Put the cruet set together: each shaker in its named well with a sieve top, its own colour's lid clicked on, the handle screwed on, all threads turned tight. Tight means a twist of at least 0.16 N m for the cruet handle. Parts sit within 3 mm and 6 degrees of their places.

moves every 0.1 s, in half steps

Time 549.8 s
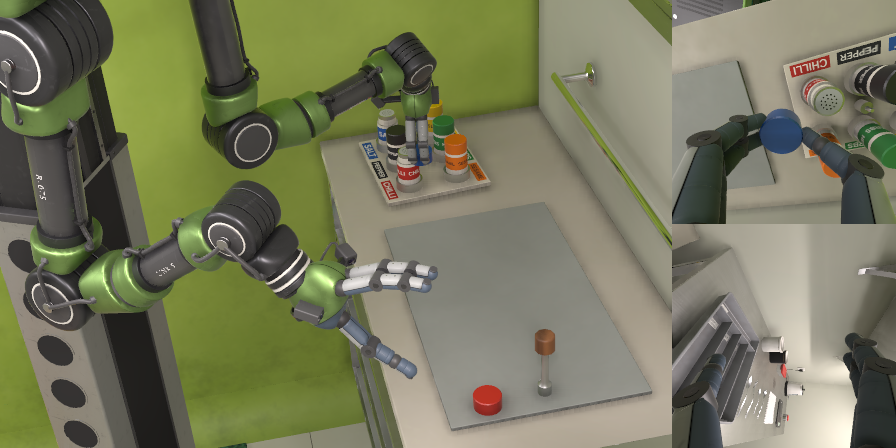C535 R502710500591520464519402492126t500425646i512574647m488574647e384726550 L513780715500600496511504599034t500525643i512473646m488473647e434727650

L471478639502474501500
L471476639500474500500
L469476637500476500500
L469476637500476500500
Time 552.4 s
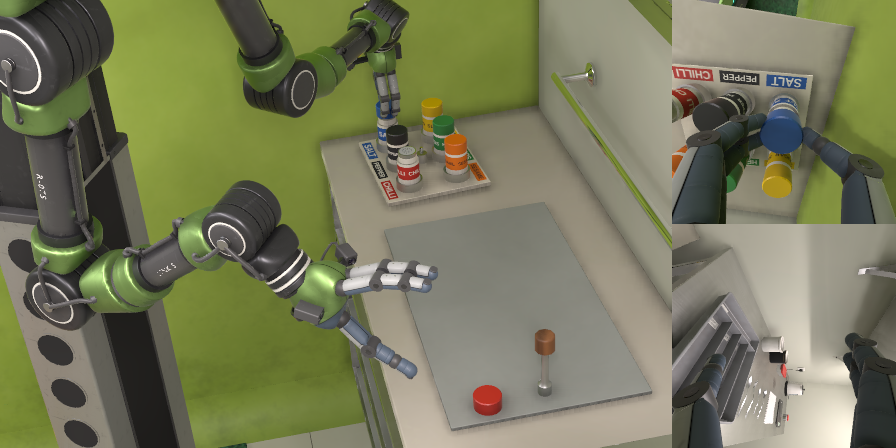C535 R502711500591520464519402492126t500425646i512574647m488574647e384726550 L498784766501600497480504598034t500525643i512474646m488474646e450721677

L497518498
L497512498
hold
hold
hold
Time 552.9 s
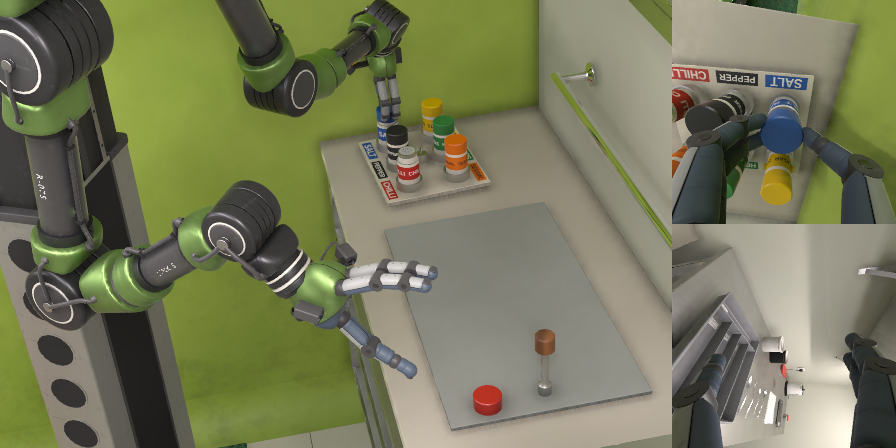C535 R502710500591520464519402492126t500425646i512574647m488574647e384726550 L498786766501600497480504598034t500525644i512474646m488474646e450721677

L497506498
L497514498
L496524499
L496526499
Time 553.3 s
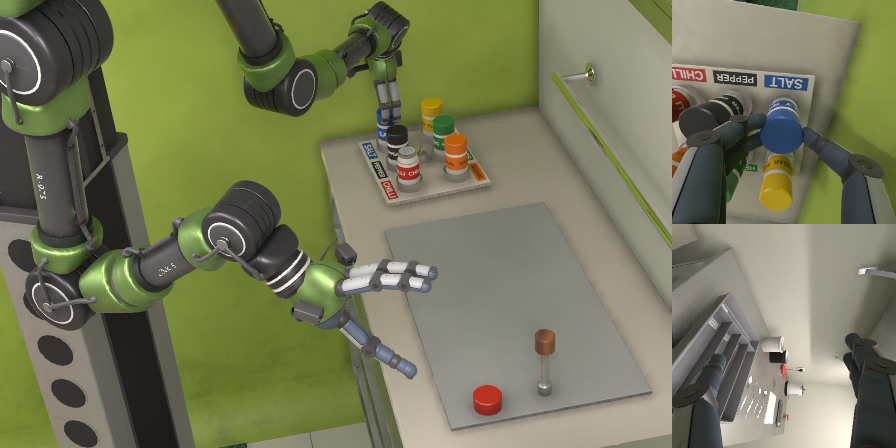C535 R502710500591520464519402492126t500425646i512574647m488574647e384726550 L498788766501600497480503598034t500525643i512474646m488474646e450720677

L497528498
L497534498
L497534498t500458475i500536484m500538483
hold
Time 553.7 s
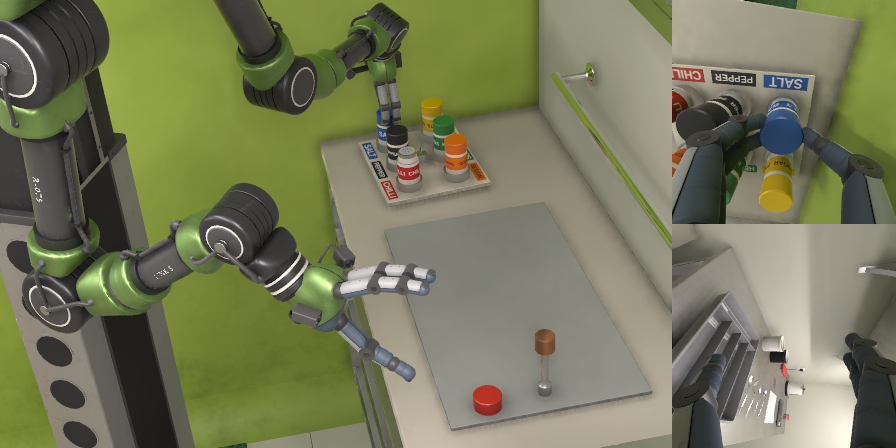C535 R501711499591520464519402492126t500425646i512574647m488574647e384726550 L498788766501600497480503598034t500524643i512473645m488473646e451720678

hold
hold
hold
hold
L496514495499500502500t500478491i500521494m500522494
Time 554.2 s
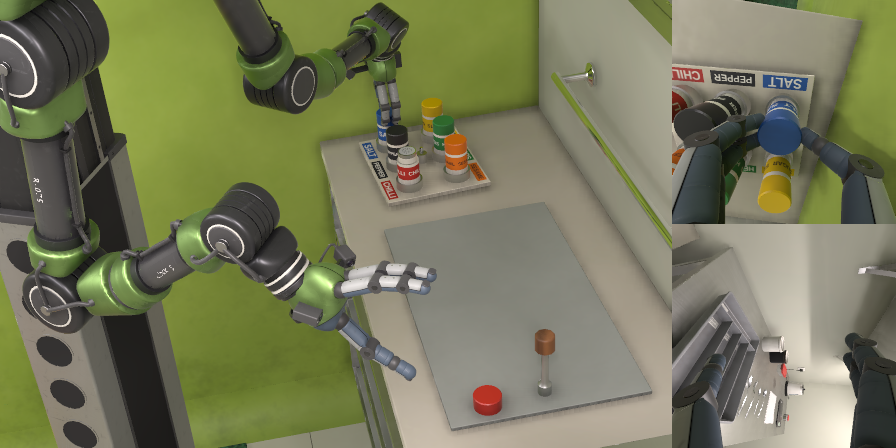C535 R502711499591520464519402492126t500425646i512574647m488574647e384726550 L498789766501600497480504598034t500523642i512472645m488472646e451720679

L498500496499502502500t500501500i500501500m500501500
L498498496t500501500i500499500m500499500
Lt500502500i500498500m500498500
Lt500502500i500497500m500497500
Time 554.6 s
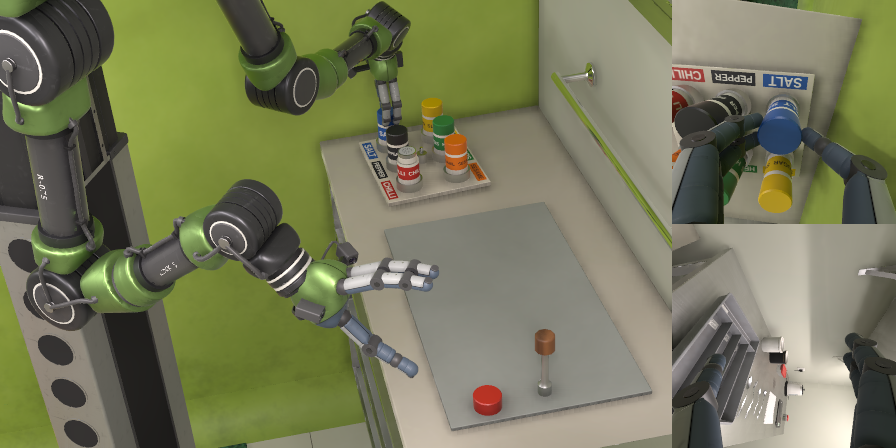C535 R502710500591520464519402492126t500425646i512574647m488574647e384726550 L499788766501600496481504598040t500526643i512469646m488469646e451720678

Lt500507501i500495500m500494500
Lt500510502i500494500
Lt500508502i500496500
L497500498504500501500t500505502i500498501
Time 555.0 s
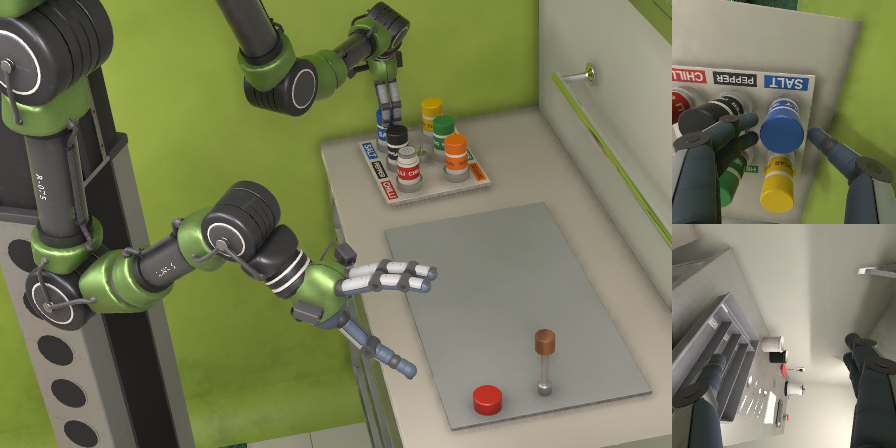C535 R502710499591520464519402492126t500425646i512574647m488574647e384726550 L498788766501600496481504598054t500535644i512464646m488464646e451720677

L497500498507500500500
L497500498507500500500
hold
hold
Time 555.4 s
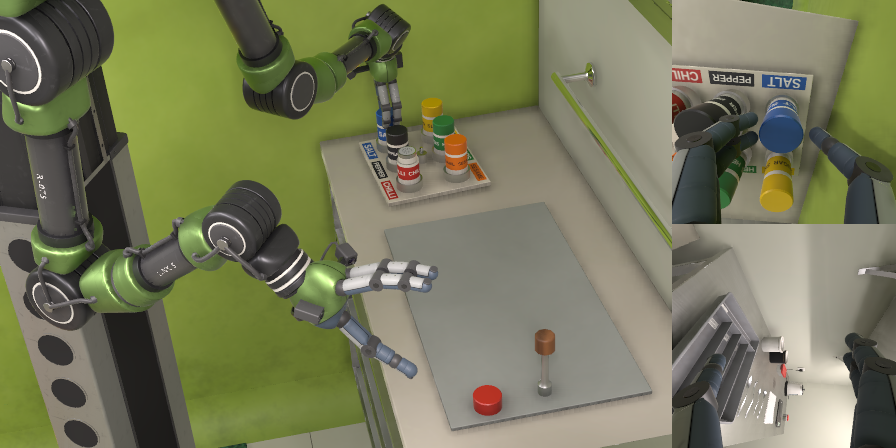C535 R502710500591520464519402492126t500425646i512574647m488574647e384726550 L498788766500600500481500598056t500537645i512464647m488464646e450721676

hold
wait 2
L497474498500498500500
L497448490
L503440458500504500500
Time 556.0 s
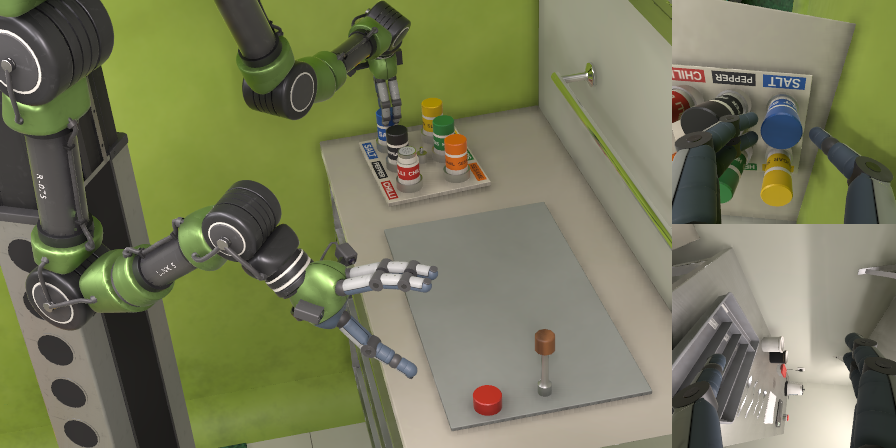C535 R502710500591520464519402492126t500425646i512574647m488574647e384726550 L498785766500600500480500598056t500537645i512464647m488464646e450721675

L508454415500514500500
L513476380500520500500
L518494363500524500500
L518504359500524500500
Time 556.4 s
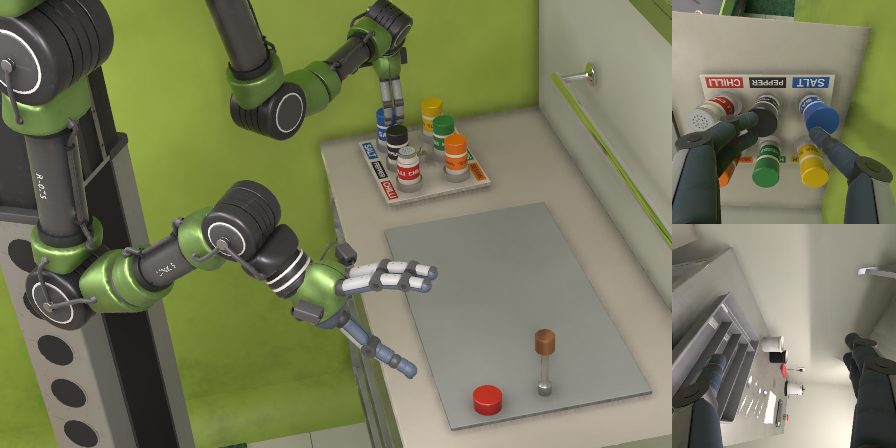C535 R502710500591520464519402492126t500425646i512574647m488574647e384726550 L501779749500600500489500599056t500537645i512464647m488464646e444725663

L517510358500524500500
L517510358500524500500
L517510358498524499500
L520510357498524499500
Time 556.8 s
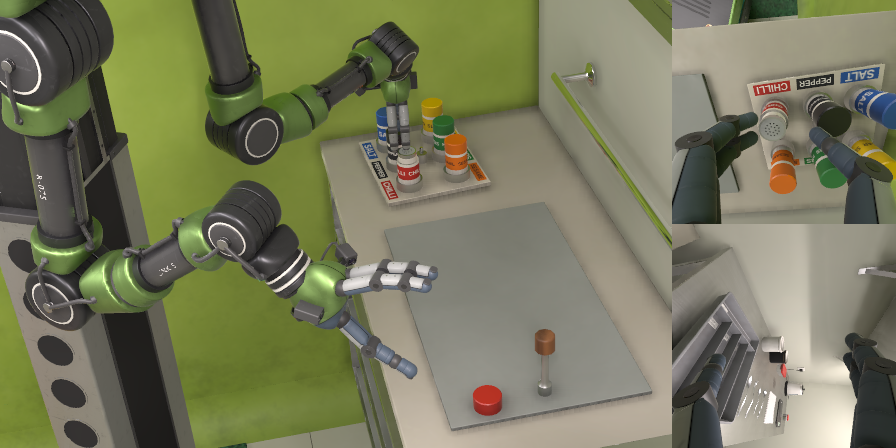C535 R502710500591520464519402492126t500425646i512574647m488574647e384726550 L504780726500600501503499600056t500537645i512464647m488464646e434727650

L518510356498524499500
L518510356498524499500
L518510356498526499500
L520510357497526500500
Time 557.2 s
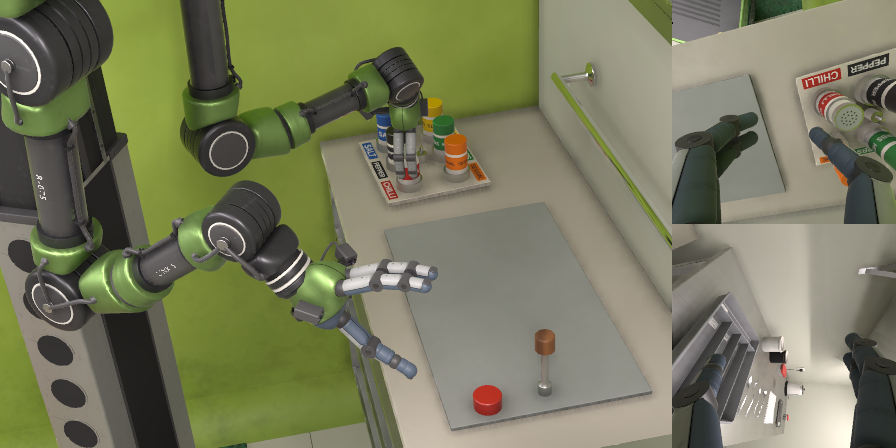C535 R502710500591520464519402492126t500425646i512574647m488574647e384726550 L508781702500600501518499598056t500537645i512464647m488464646e424727644

L520510357497524500500
L521510356497524500500
L519510355498524499500
L519508355498524499500
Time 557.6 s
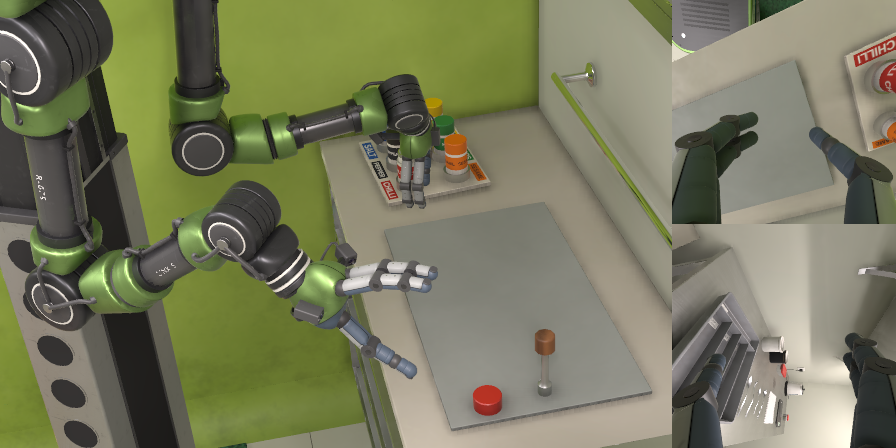C535 R502710500591520464519402492126t500425646i512574647m488574647e384726550 L511783678500600501532499595056t500537645i512464647m488464646e417726646

L519510355498524499500
L521510356498524499500
L522510354498526499500
L522508354497526500500
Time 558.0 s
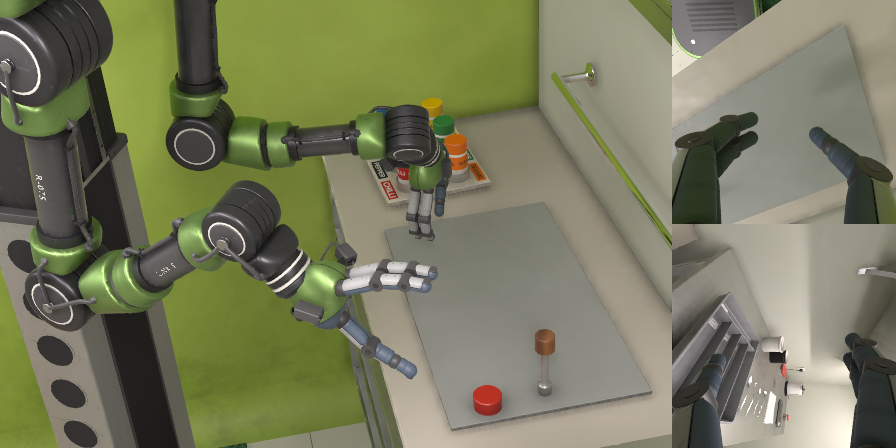C535 R502710500591520464519402492126t500425646i512574647m488574647e384726550 L515784654501600501545499589056t500537645i512464647m488464646e418726650

L520508353497524500500
L522508354497524500500
L520510353497524500500
L520510353497524500500
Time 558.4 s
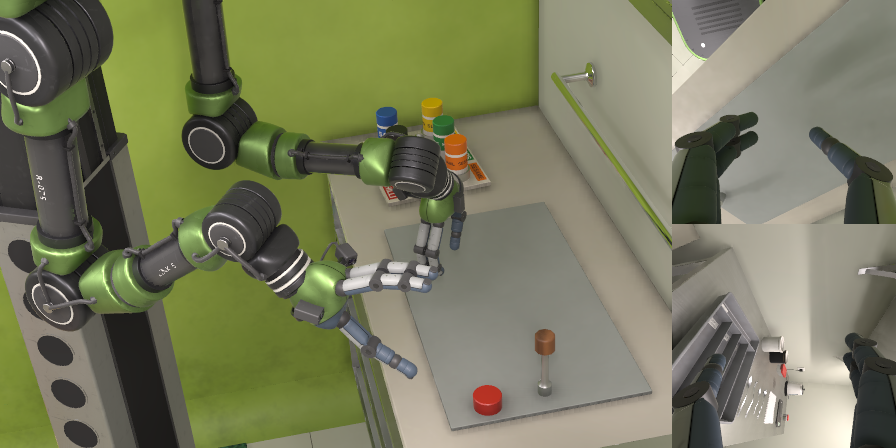C535 R502710500591520464519402492126t500425646i512574647m488574647e384726550 L518786631500600501557499582056t500537645i512464647m488464646e427727650

L520508353499524502500
L522508354500524500500
L522508354500524500500
L519508355497524500500
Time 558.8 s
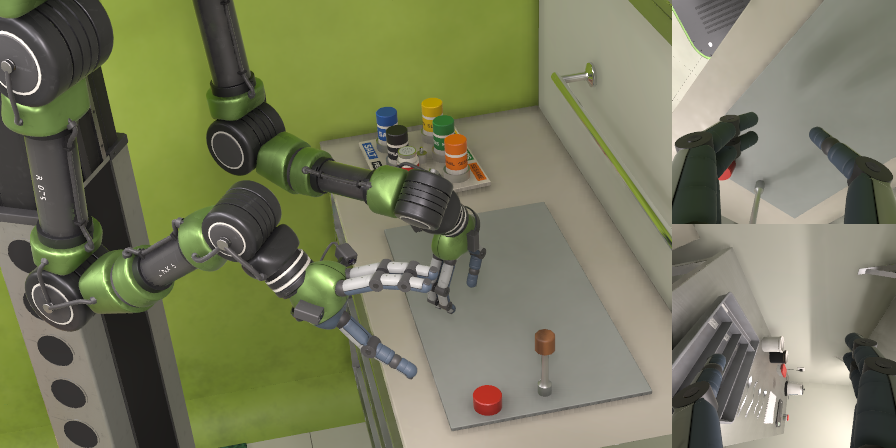C535 R502710500591520464519402492126t500425646i512574647m488574647e384726550 L522787606500600501568499573056t500537645i512464647m488464646e438727643

L518508356497524500500
L518508356497524500500
L518508359498524499500
L516510372500522500500
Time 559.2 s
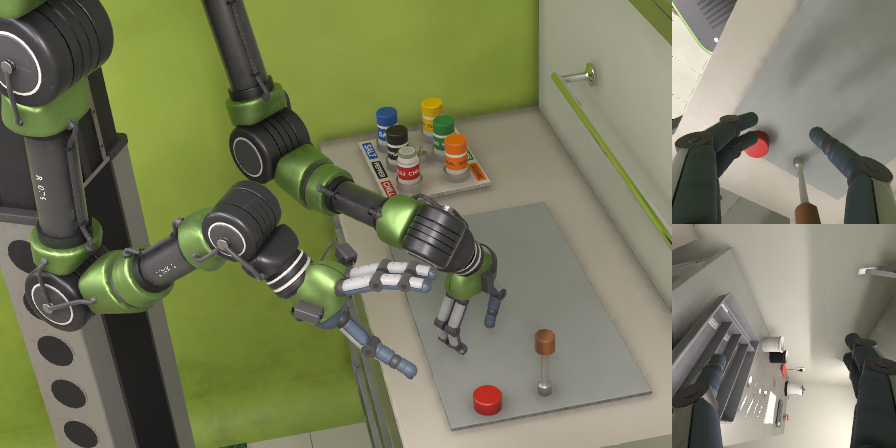C535 R502710500591520464519402492126t500425646i512574647m488574647e384726550 L526789582500600501578500563056t500537645i512464647m488464646e449724631

L514512390500520500500
L509518421498514499500
L504522449497510500500
L500520476
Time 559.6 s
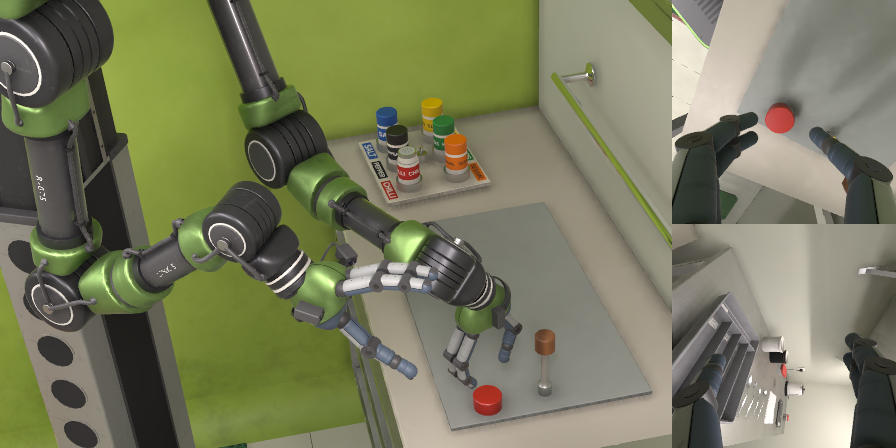C535 R502711499591520464519402492126t500425646i512574647m488574647e383726550 L528791567500600501583499555056t500537645i512464647m488464646e455720620

hold
hold
hold
hold
hold
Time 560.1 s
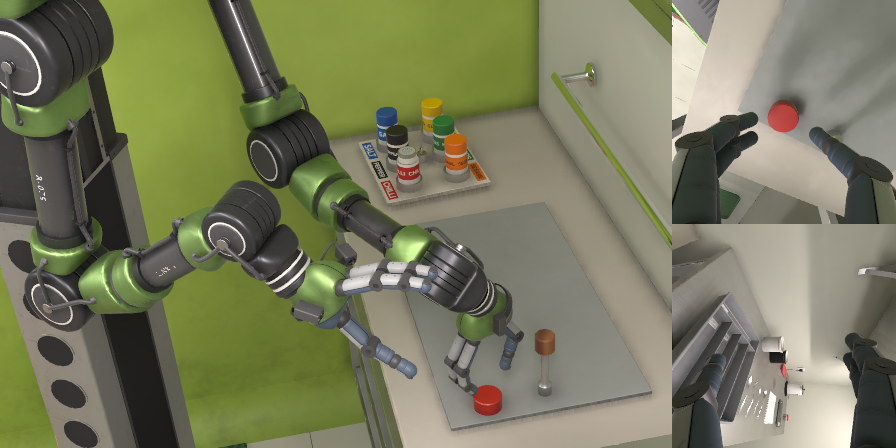C535 R502710500591520464519402492126t500425646i512574647m488574647e383726550 L528793566500600500584500555056t500537645i512464647m488464646e456719619

hold
L498518499
L498538499
L500552500
L498554499t500496500i500504500m500504500
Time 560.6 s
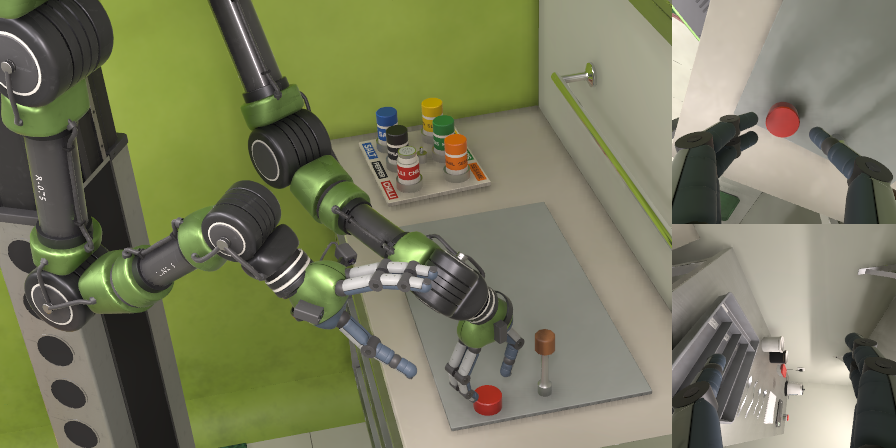C535 R502710500591520464519402492126t500425646i512574647m488574647e383726550 L529797566500600500584500555056t500537645i512464647m488464646e457718618

L498546499t500495500i500505500m500505500
L497536498t500495500i500505500
L496522499t500495500i500505500m500505500
Lt500495500i500505500m500504500
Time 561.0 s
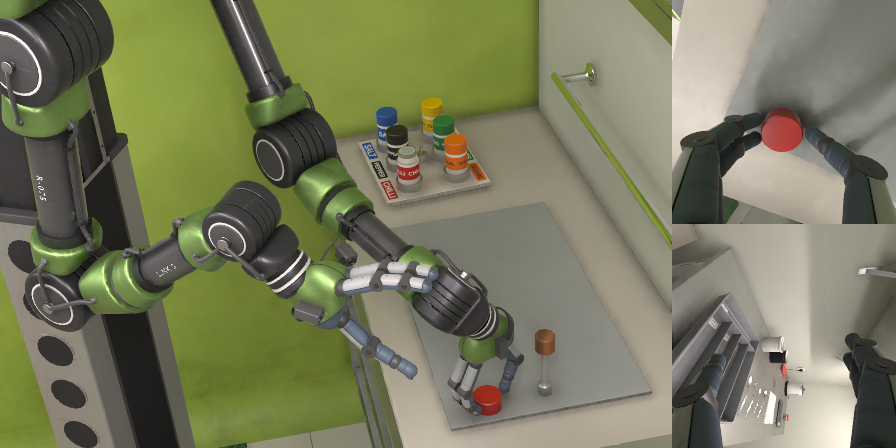C535 R502711500591520464519402492126t500425646i512574647m488574647e383726550 L529804566500600500584500555046t500532645i512469647m488469646e459717616

Lt500495500i500505500m500504500
Lt500495500i500505500m500504500
Lt500501500i500502500m500499500
Lt500482494i500514496m500513497
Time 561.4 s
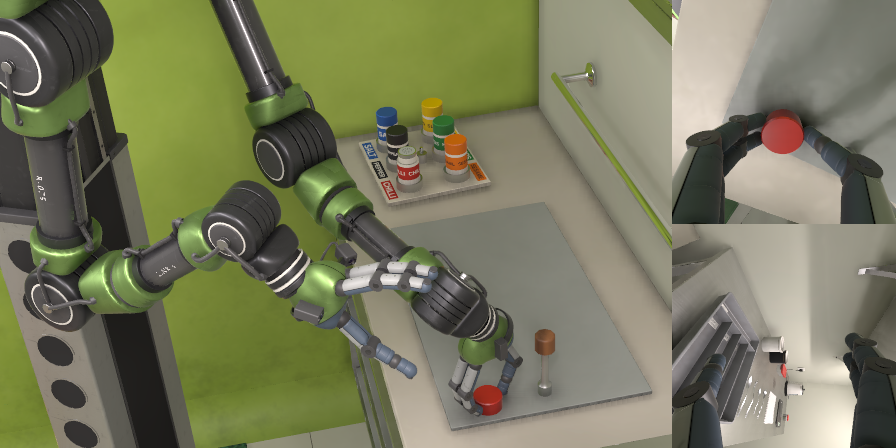C535 R502710500591520464519402492126t500425646i512574647m488574647e383726550 L529804566500600500584500555040t500529646i512472647m488471646e459717616

Lt500465483i500527490m500527491
Lt500461479i500531487m500531488
L496490509501498498500t500468485i500527490m500527491
L494474525500496500500t500470486m500528490
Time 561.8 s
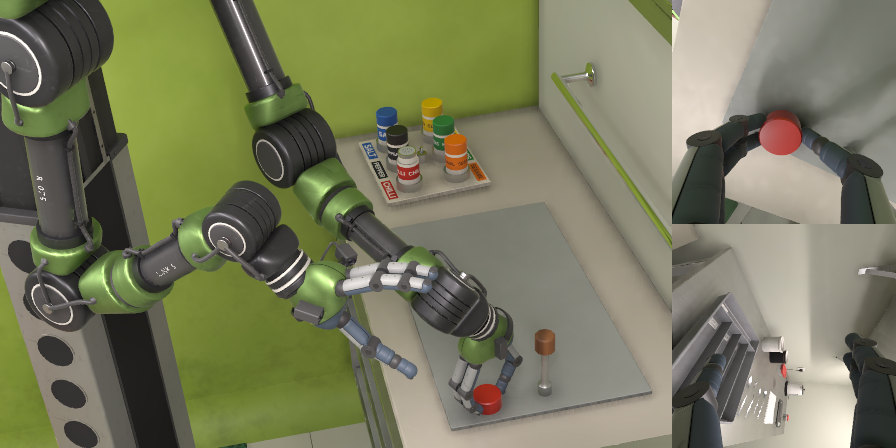C535 R502711500591520464519402492126t500425646i512574647m488574647e383726550 L529804566500600500584500555035t500524644i512473646m488472646e458717616

L493462556500492500500
L486462593500486500500
L483468622500482500500
L479472637500478500500t500466483i500531487m500532488
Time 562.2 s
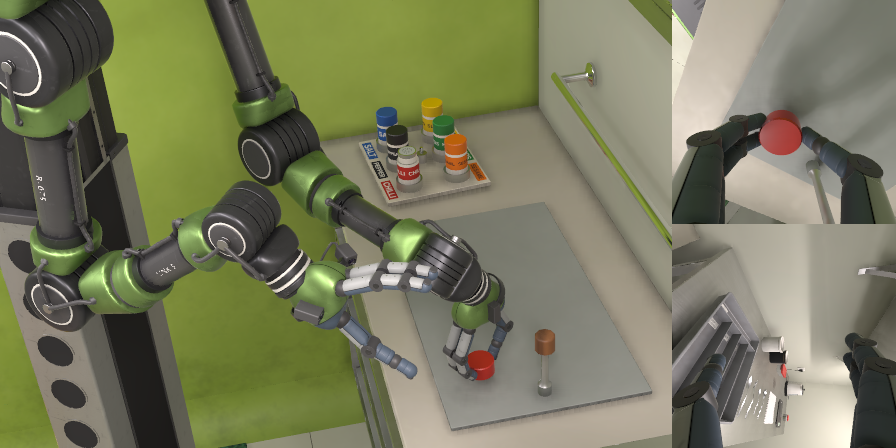C535 R502710500591520464519402492126t500425646i512574647m488574647e383726550 L527797582500600499579500561035t500524644i512473646m488472646e451723628

L482474641499478502500t500462480i500535485m500535486
L482474641502478501500t500459476i500538482m500538483
L482476641502478501500
L481476638502478501500
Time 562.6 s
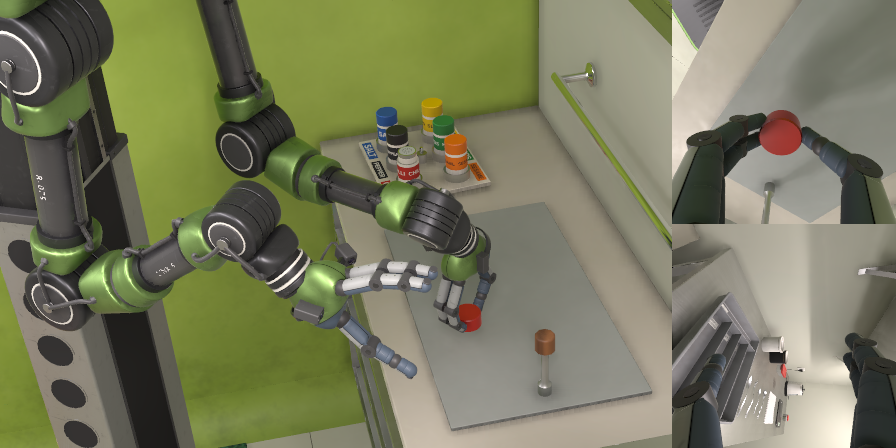C535 R502710500591520464519402492126t500425646i512574647m488574647e384726550 L525793606499600499570501571034t500524643i512473646m488472646e441726641

L480476640500478500500
L480476640500478500500
L482476641500478500500
L482474641502478501500
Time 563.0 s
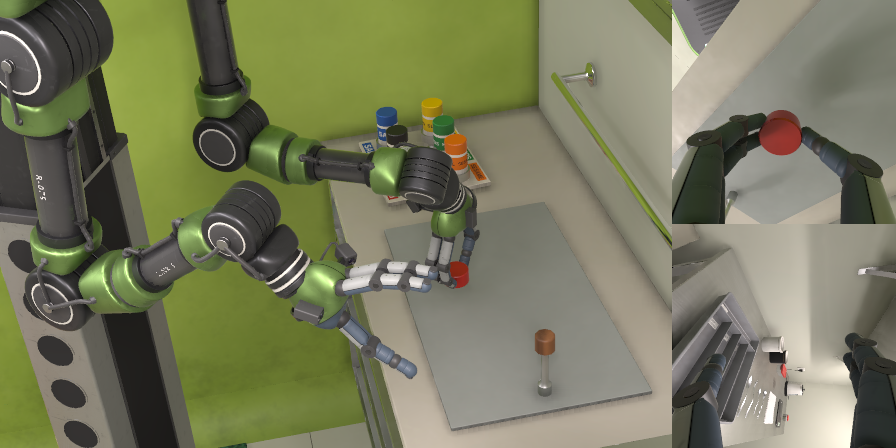C535 R502710500591520464519402492126t500425646i512574647m488574647e384726550 L522788630499600497561503579034t500524643i512473646m488472646e430727649

L482474641502478501500
L483474639502478501500
L483476639503478500500
L483476639503478500500
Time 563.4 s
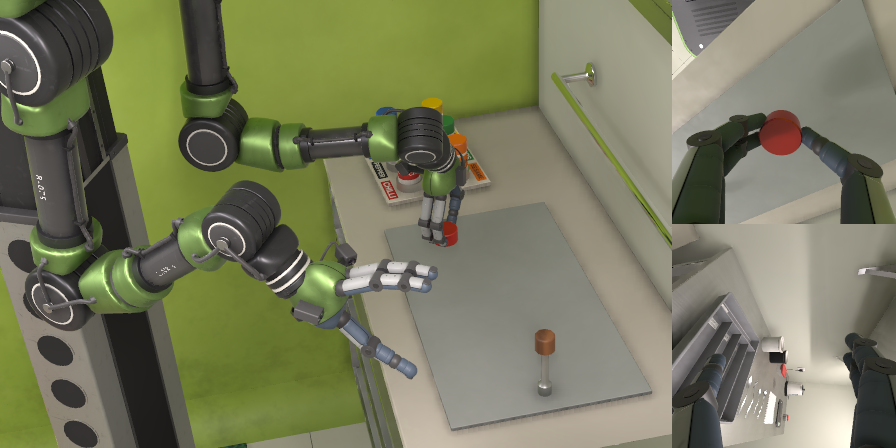C535 R502710500591520464519402492126t500425646i512574647m488574647e384726550 L519784654499600497550503587034t500524643i512473646m488472646e423727650

L482476641501478498500
L482474641500478500500
L482474641500478500500
L482474641502478501500
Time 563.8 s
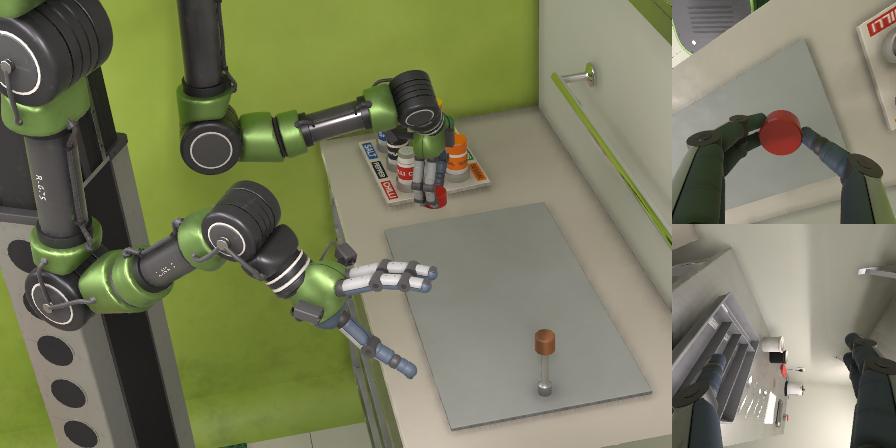C535 R502710500591520464519402492126t500425646i512574647m488574647e384726550 L517780677499600496539504592034t500524643i512473646m488472646e422727647

L483474642502478501500
L485474643503478500500
L483476642502478501500
L483474642502478501500
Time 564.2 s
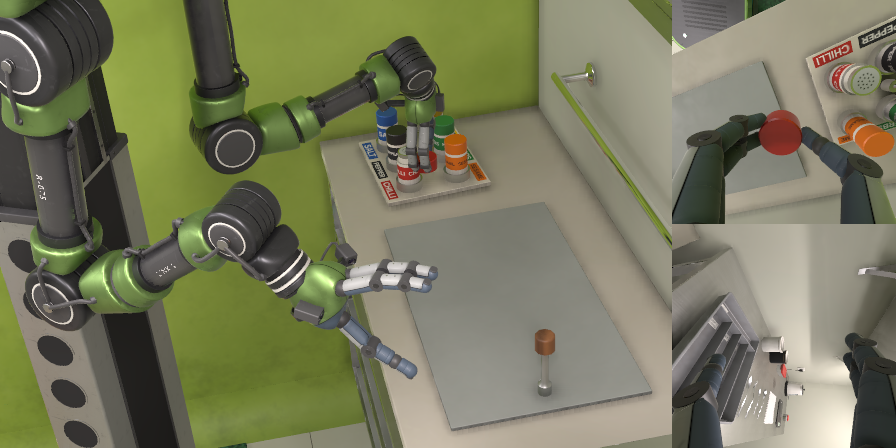C535 R502710500591520464519402492126t500425646i512574647m488574647e384726550 L514775701499600496526504596034t500524643i512473646m488472646e428727647

L483476635500480500500
L484480623501482498500
L487492598501486498500
L489506568502490501500t500460477m500539482
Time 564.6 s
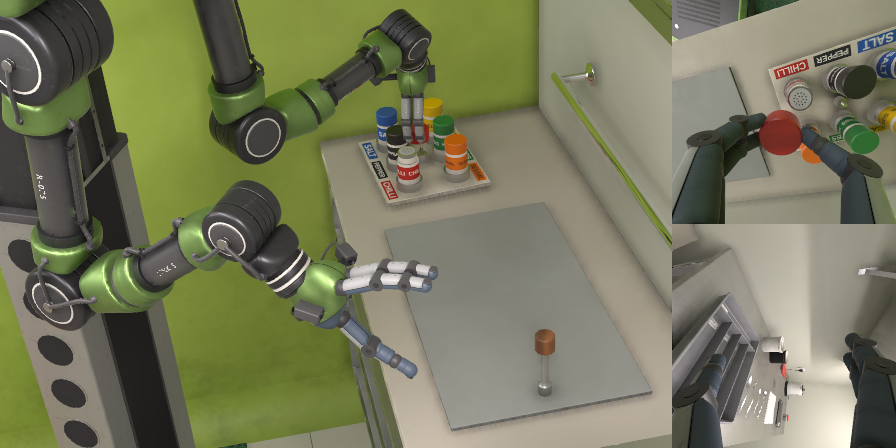C535 R502710500591520464519402492126t500425646i512574647m488574647e384726550 L512773721500600495516505599034t500524643i512473646m488472646e437727652

L494514537502494501500
L494512515
hold
hold
hold
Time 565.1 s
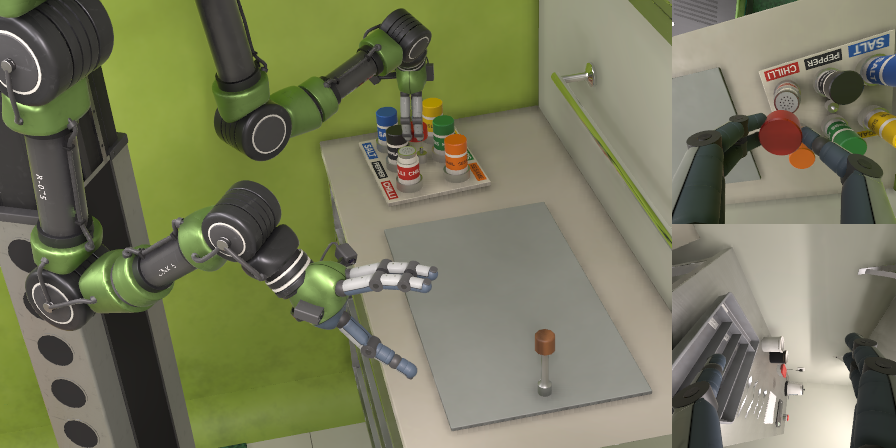C535 R502711500591520464519402492126t500425646i512574647m488574647e384726550 L512774724499600496515504599034t500524643i512473646m488472646e439727654

hold
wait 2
L482512502
L468524507
L464534509
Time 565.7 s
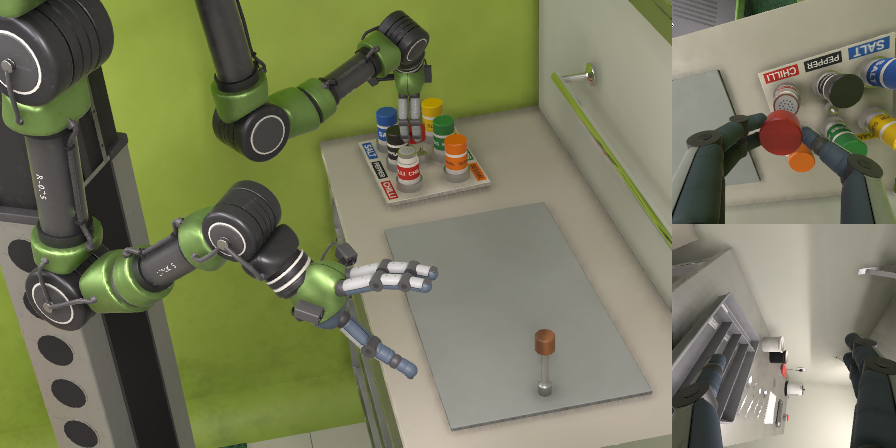C535 R502711500591520464519402492126t500425646i512574647m488574647e384726550 L510776725499600496515504599034t500524643i512473646m488472646e438727653

L470534508
L483532503
L490528500
L496524499
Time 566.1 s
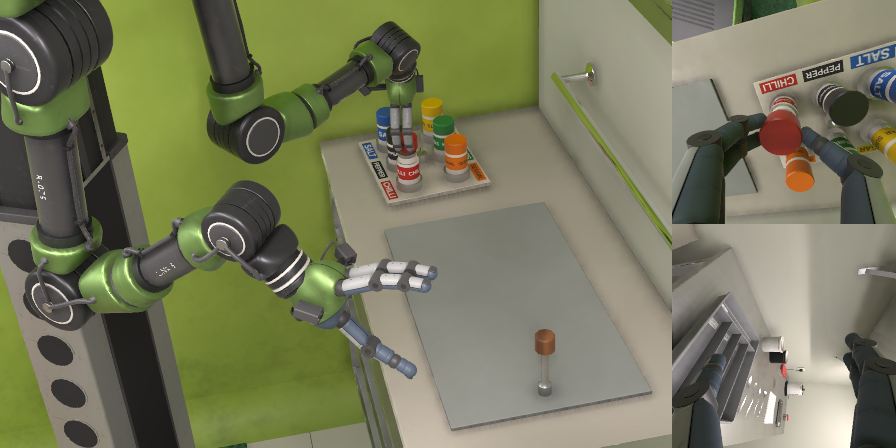C535 R502710500591520464519402492126t500425646i512574647m488574647e384726550 L507781726499600496515504599034t500524643i512473646m488472646e436727652

L496522499
L497522498
L497518498
L497514498t500460479
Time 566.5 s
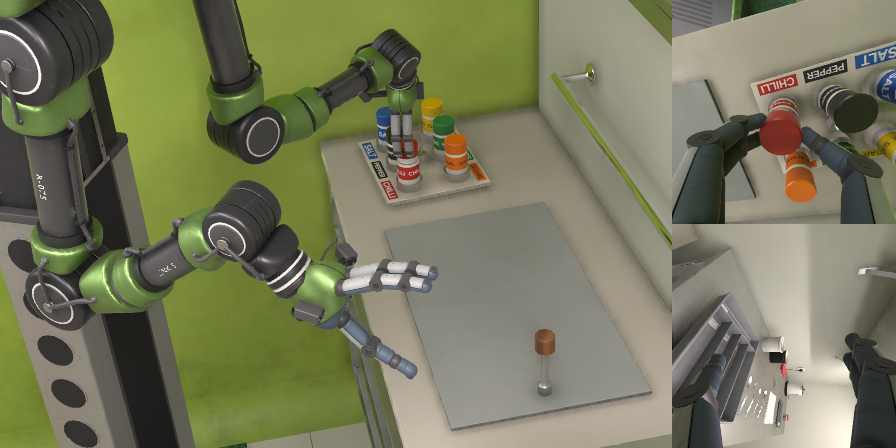C535 R502710500591520464519402492126t500425646i512574647m488574647e384726550 L507785726499600496515504599034t500524643i512473646m488472646e436727652

hold
hold
hold
hold
L496506499
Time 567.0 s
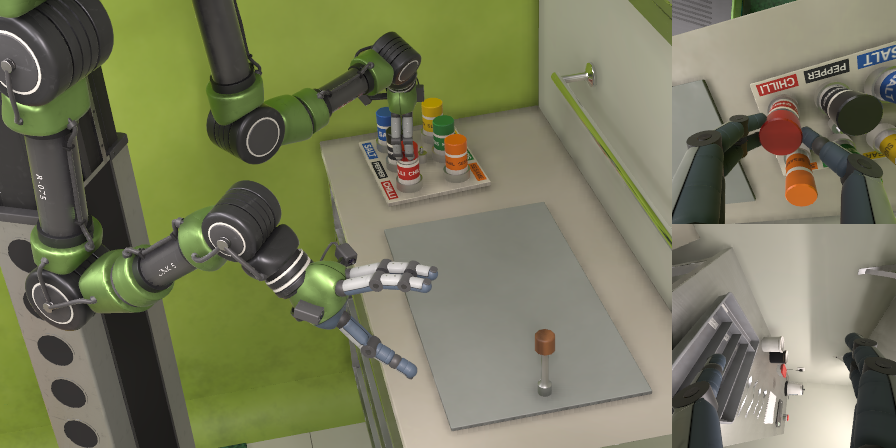C535 R502710500591520464519402492126t500425646i512574647m488574647e384726550 L507786726499600496515504599034t500524644i512474646m488472646e436727652

L496514499
L496522499
L497528498
L498528499
